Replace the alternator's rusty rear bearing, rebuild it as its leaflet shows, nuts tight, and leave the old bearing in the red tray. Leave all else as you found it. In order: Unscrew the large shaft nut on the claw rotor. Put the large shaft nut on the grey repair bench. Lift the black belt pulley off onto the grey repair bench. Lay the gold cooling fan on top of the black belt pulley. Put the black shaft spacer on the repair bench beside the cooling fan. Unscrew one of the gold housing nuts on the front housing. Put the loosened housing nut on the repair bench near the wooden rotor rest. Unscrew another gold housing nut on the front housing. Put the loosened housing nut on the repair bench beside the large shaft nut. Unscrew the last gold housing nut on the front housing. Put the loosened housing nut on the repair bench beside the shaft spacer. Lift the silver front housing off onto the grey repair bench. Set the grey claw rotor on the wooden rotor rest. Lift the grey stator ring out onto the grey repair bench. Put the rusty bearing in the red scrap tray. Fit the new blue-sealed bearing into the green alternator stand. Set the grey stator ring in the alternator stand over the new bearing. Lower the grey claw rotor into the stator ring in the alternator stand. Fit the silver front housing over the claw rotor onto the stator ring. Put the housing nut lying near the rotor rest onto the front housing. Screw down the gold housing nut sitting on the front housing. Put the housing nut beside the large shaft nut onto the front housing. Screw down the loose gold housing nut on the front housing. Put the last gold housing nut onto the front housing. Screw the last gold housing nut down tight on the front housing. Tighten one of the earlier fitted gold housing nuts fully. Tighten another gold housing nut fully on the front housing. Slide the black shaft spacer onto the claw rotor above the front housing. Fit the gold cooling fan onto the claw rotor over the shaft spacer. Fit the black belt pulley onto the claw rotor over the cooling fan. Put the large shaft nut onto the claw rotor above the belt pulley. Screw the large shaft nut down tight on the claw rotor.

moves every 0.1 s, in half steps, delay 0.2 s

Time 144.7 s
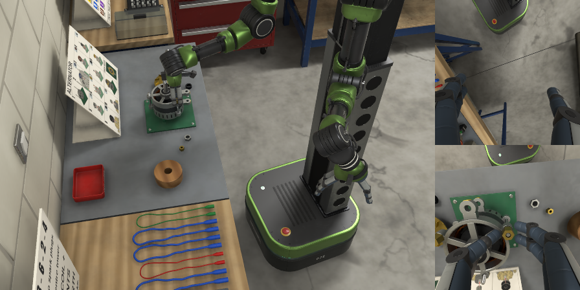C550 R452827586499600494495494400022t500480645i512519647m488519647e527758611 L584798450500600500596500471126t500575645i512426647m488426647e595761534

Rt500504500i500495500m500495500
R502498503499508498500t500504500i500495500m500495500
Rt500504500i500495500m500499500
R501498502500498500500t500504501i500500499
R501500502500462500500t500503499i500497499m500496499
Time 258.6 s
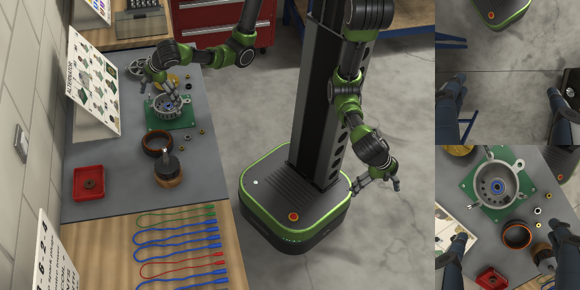C550 R436819574501600500589499454126t500425645i512574647m488574646e512796615 L623837480500600500600500505126t500575645i512426647m488426647e605800563

R484592423498508501500
R488588438498506501500
R492574457498504501500
R497558475
R499538488
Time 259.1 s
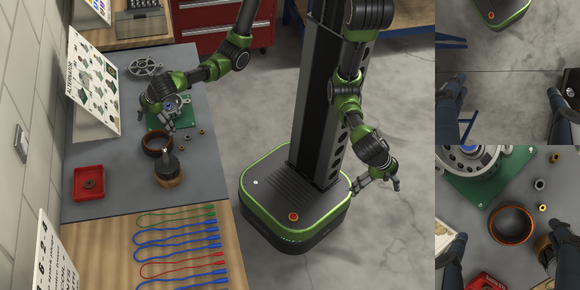C550 R432838557501600500586499449126t500425645i512574647m488574647e508792607 L623837480500600500600500505126t500575645i512426647m488426647e605800563

R500520497
hold
hold
hold
R502502503
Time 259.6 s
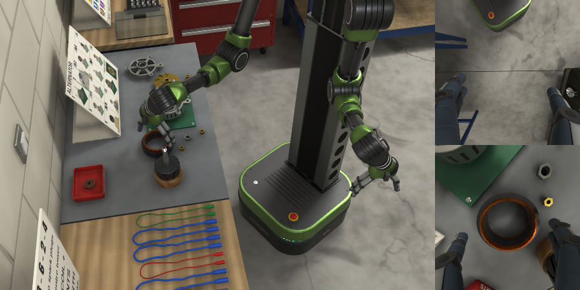C550 R432844554501600500586499449126t500425645i512574647m488574647e507792607 L623837480500600500600500505126t500575645i512426647m488426647e605800563

R505506504
R505514504
R502520503
R501528502
R501534502
R501530502
